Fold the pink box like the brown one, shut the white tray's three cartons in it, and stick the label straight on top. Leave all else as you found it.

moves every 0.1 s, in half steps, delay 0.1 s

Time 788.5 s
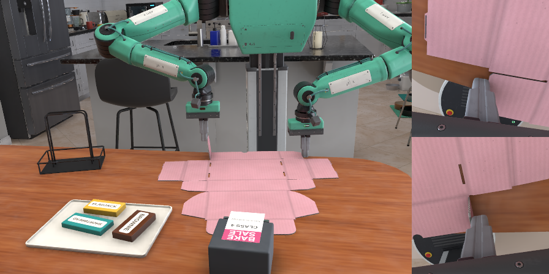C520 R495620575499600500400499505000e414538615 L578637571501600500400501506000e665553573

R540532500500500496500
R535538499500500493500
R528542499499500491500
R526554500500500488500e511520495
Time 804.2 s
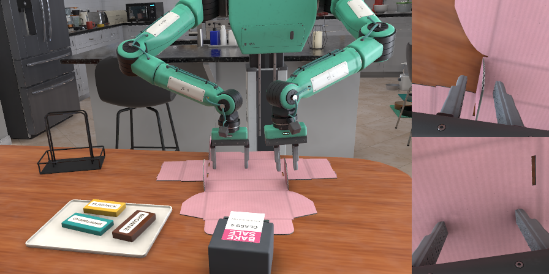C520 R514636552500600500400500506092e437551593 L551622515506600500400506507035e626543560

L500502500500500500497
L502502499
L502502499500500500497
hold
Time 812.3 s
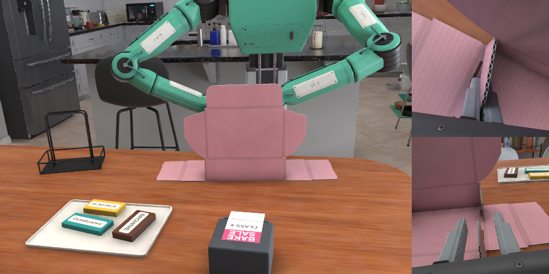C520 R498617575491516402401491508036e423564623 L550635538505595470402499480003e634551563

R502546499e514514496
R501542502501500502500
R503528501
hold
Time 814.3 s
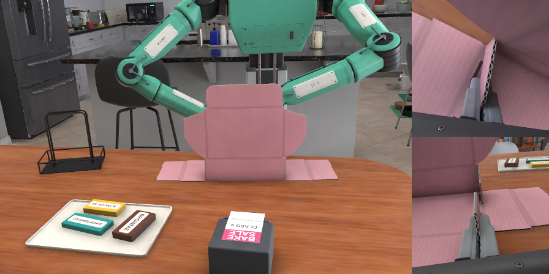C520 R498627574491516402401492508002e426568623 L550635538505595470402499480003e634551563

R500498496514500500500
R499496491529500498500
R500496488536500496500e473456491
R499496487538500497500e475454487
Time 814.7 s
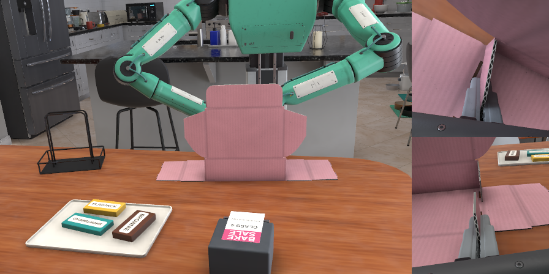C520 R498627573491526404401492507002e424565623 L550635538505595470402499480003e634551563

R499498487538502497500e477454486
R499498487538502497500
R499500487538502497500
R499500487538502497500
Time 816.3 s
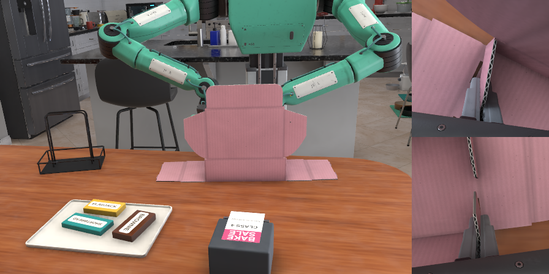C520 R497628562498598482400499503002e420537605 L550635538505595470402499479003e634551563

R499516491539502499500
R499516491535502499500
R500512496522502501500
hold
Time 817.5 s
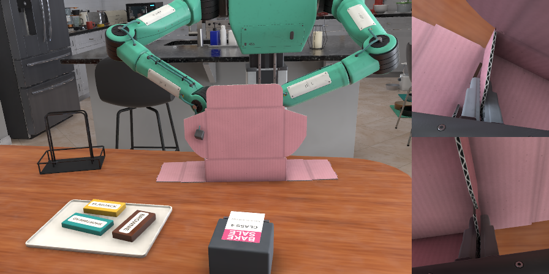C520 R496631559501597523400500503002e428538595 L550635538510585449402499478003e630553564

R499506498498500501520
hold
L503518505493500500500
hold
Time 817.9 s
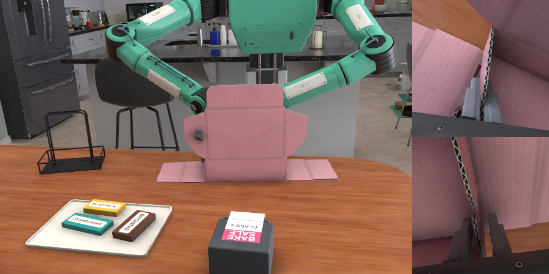C520 R496632558501597522400500503022e428538595 L550635538511584447402500479003e629552564

R501494502
R501466494
R500434486498500501540e490458495
R485422481498500501540
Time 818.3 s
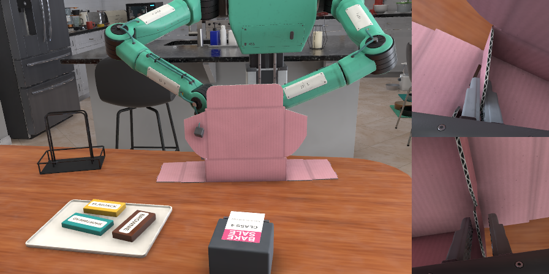C520 R496627557501598522400500503026e427537595 L550635538511584447402500479003e629552564

R466432484496500500529
R433458488493502500500
R408482492488502500500
R391494493487502501500
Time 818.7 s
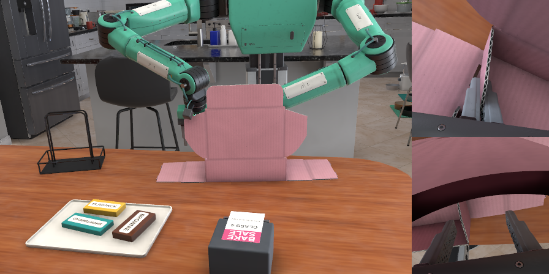C520 R486615554501598518400500504066e421529600 L550635538511584447402500479003e629552564

R390498494487502501500e453476568
R392498495487502501500e460474563
R392498495487502501500
R399506493488502503500
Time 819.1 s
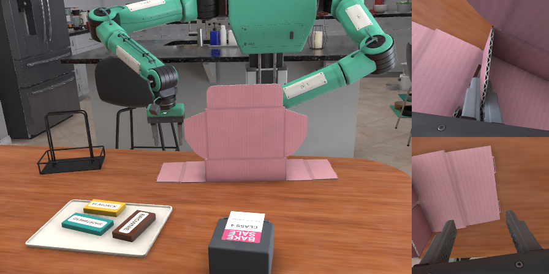C520 R463614553501600508400500505066e411524614 L550635538511584447402500479003e629552564

R409518494489502502500
R430540497491502501500
R457560499494500502500
R478574499
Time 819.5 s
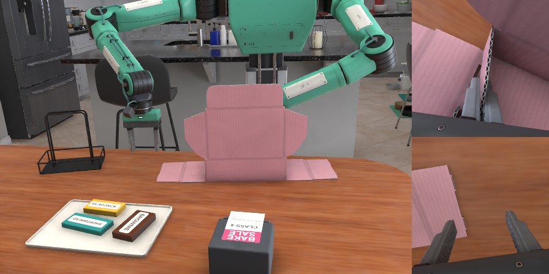C520 R445619552500600501400500507066e406523624 L550635538511584447402500479003e629552564

R496572500e512520478
R501548502
hold
hold
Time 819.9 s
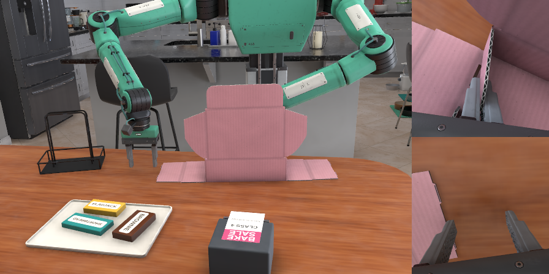C520 R444631551499600500400499506066e408528622 L550635538511584447402500479003e629552564

hold
hold
hold
R503500501
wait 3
R505524497
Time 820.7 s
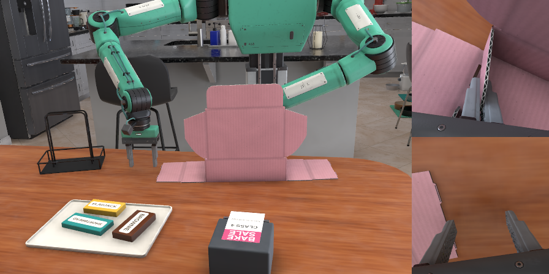C520 R444631551499600500400499506066e408528622 L550635538511584447402500479003e629552564

R511544491500498500500
R519538493
R521514496
R517504501
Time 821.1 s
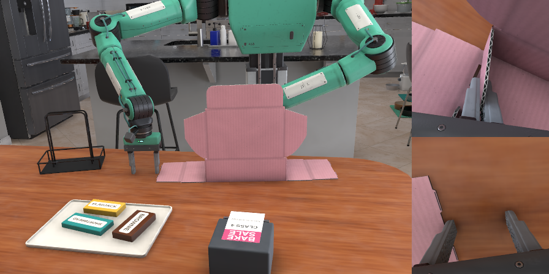C520 R445637550500600500400499506066e410531619 L550635538511584447402500479003e629552564

R510500501
R510492501
R510484501499500498500
R513472501494500494500
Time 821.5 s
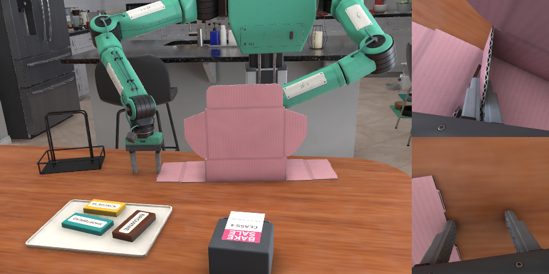C520 R446636550499600500400499506065e410531618 L550635538511584447402500479003e629552564

R517464501486500490500
R523458499479500485500
R532456499472500482500
R544466498470502479500
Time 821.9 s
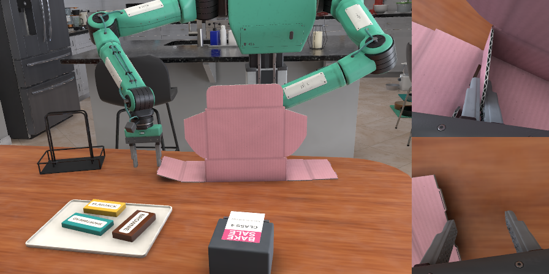C520 R448629550504600492400504506065e407528624 L550635538511584447402500479003e629552564

R557484500471502476500
R573506499472504475500e495502518
R581516496473506477500
R577492499475506476500
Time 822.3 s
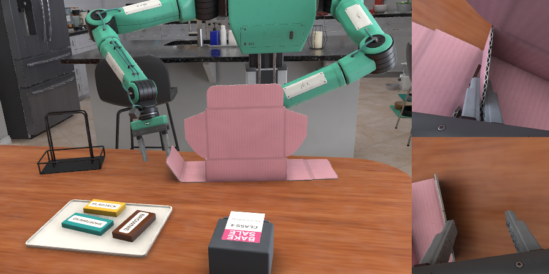C520 R458625549518594471402521506066e404526632 L550635538512584447402500479003e629552564

R569468501477506472500
R571462500481504470500
R582470498485504469500
R588486497490504469500
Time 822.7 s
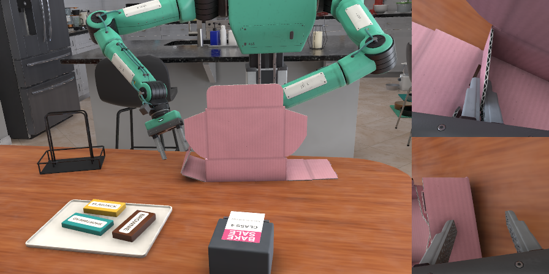C520 R473621549534583455409540505066e404528635 L550635538511584447402500479003e629552564

R586500498495502473500
R573504499
R561504499499500503487 L502518503
R558502499501500516500e520528464
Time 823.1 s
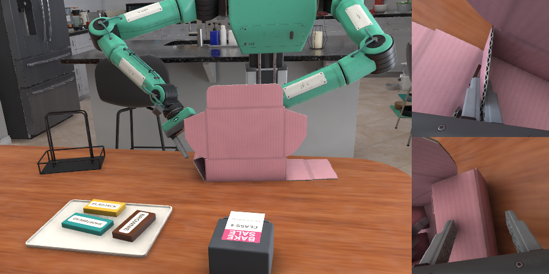C520 R489619548547573451417556505066e406535632 L550635538511584447402500479003e629552564

R557502497502500525493
R538504497501500535500
R519510500501500539500
R507514500502500541500
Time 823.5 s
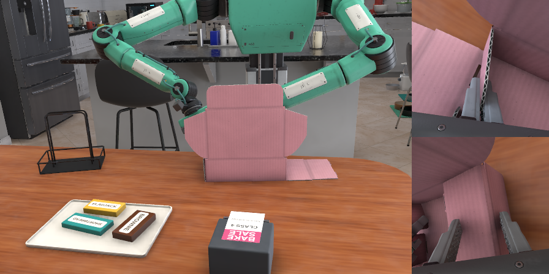C520 R500619547534580451409542505051e411541624 L550635538511584447402500479003e629552564

R504518500502500541500
R501528497502500541500
R497538495503500538493e538520448
R491544494504500528500e530516462
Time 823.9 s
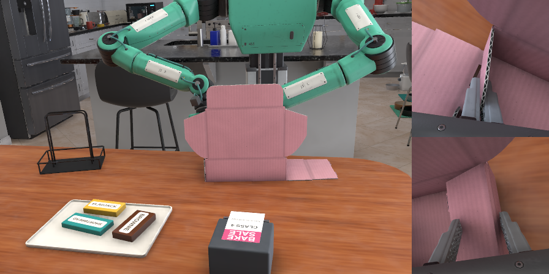C520 R500621547509587452401514506051e417546615 L550635538511584447402500479003e629552564

R493544493502500515490e519514478
R487538491502500506492e509508492
R491526494501498502493
R487516494
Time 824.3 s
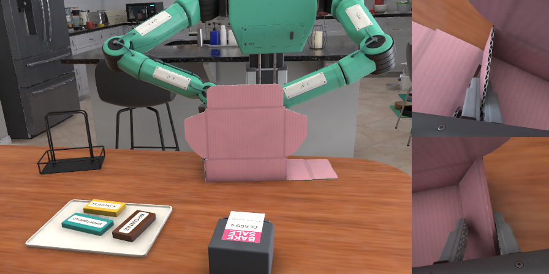C520 R499628546497588453400500506036e422549610 L550635538512584447402500479003e629553564

R487502499500500500487
R484496501
R486492500
L504518502
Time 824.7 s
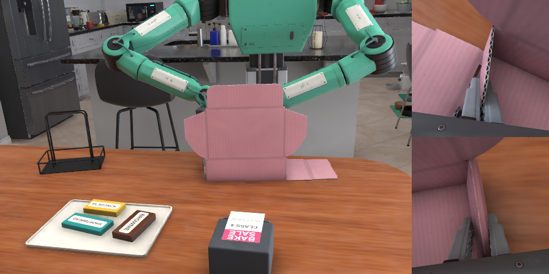C520 R497630545498588453400501505020e421549611 L550635538511584447402500479003e629553564

R492496498499500503497
R493498500499500503491
R493498500499500503491
hold
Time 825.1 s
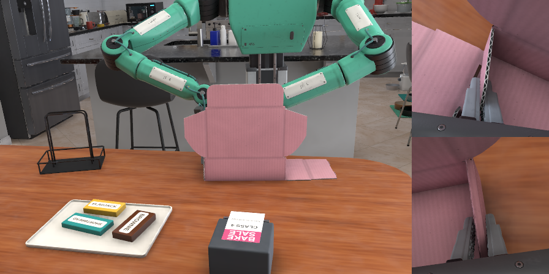C520 R495629545498588453400501505013e420548612 L550635538511584447402499479003e629553564

hold
hold
R497498499498500501495
hold
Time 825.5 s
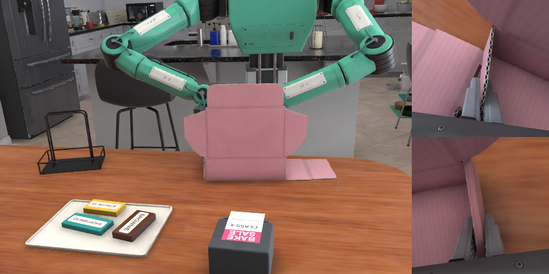C520 R495629545498588453400500505011e420548612 L550635538511584447402499479003e629553564

hold
hold
hold
hold
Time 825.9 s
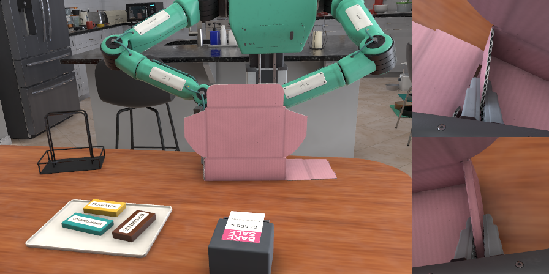C520 R495629545498588453400500505009e420548612 L550635538511584447402499479003e629553564

hold
hold
hold
R502498499
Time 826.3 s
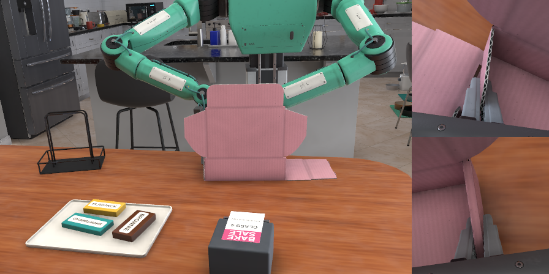C520 R495629545497588453400500505009e420548612 L550635538511584447402499479003e629553564

hold
hold
R497518502500500507500
R493538507500500514503
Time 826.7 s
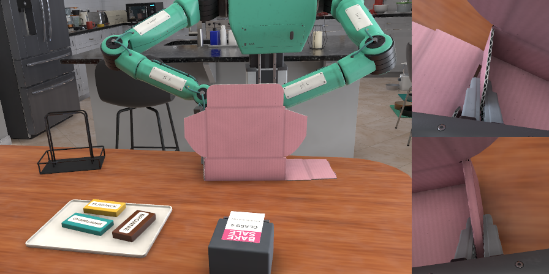C520 R495629545497588453400499505009e420549611 L550635538511584447402499479003e629553564

R491544508500502519500
R490548506503502519500
R491538501501502513500
R491548501501502509505
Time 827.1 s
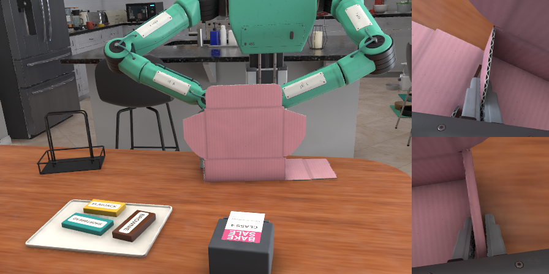C520 R494633546490588453400491505014e422551610 L550635538511584447402500479003e629553564

R489552502501504513500e519516485
R488550500499502517500
hold
R488548500
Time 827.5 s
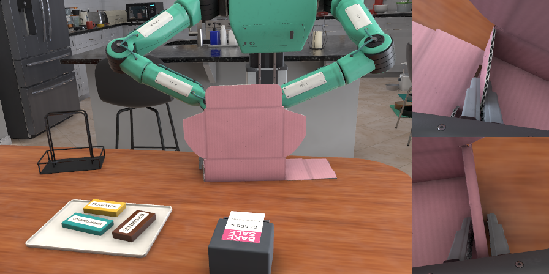C520 R494635546486588455401487504020e424551608 L550635538511584447402500479003e629552564

hold
R488548500495506508493
R490550499497506502500
R494548499496504498500 L504518500493500500513
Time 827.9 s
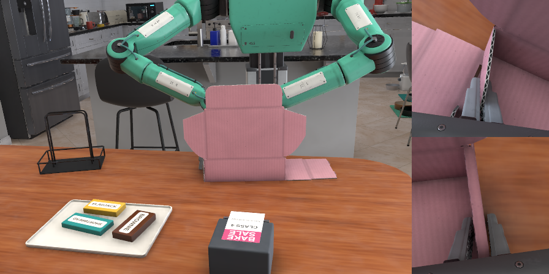C520 R494635546486588455401486503018e424551608 L550635538511584447402500479003e629553564

R497536499495502496494
R499522498496500493492 L504514500494500499500
R503514498494500490500 L502498496501500502500
R505510497492500491500 L503476493510500505500
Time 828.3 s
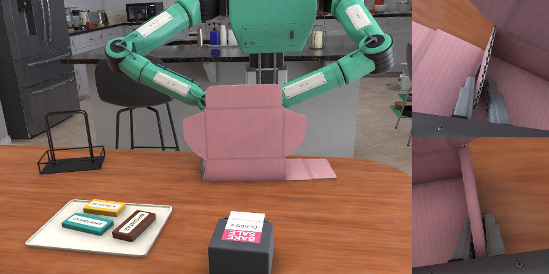C520 R494635546493589456400495506012e422551610 L550635538512584447402501479016e629553564

R503508498 L503448493516498506500
R502508499491498501500 L503430501520498506500e527450483
L502420506525500506500e527446483
R500510500494500502500 L505422508525502506524e534448486
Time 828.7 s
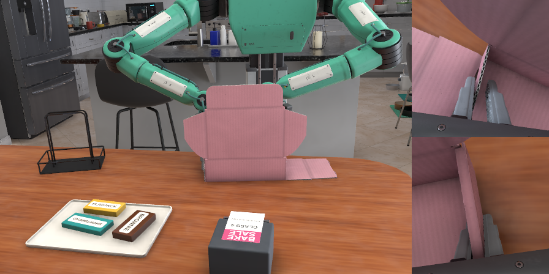C520 R495634546498590456400500506009e421550612 L550626537509590458402500479016e633547562

L536442508525504506500e556460495
L569466508524508504500e581466505
L595488508520512502500e598474516
L604500508517516501500e600478524
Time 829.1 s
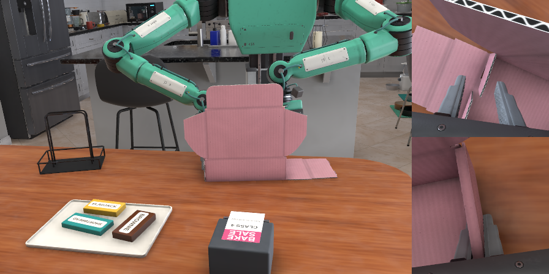C520 R495634546498590455400500506009e421550612 L557612539505597474402500482040e645539561

L607508508517516501500e600482531
L608508505517516501500e598476535
L606506506517514501500
L606508506517514501526
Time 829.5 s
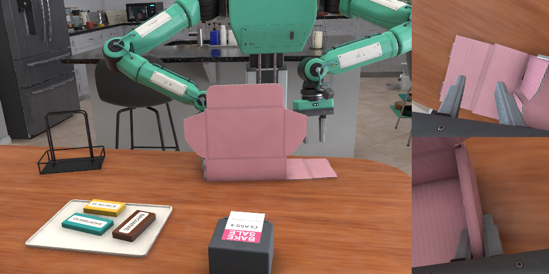C520 R495634546498589455400500506009e421550612 L579612540502599486400501494040e666535567

L601516507516514499500
L590528507514514500500
L564548504510510501500e536502527
L540566503507506500500e514514515
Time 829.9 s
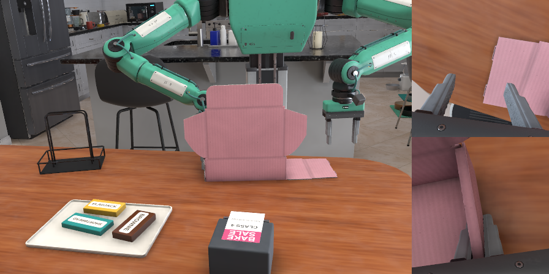C520 R495634546497589455400500506009e421550612 L602616541500600498400500505066e684533577

L518576503e496526505
L506572501e487526499
L501548502e489518498
L498518501
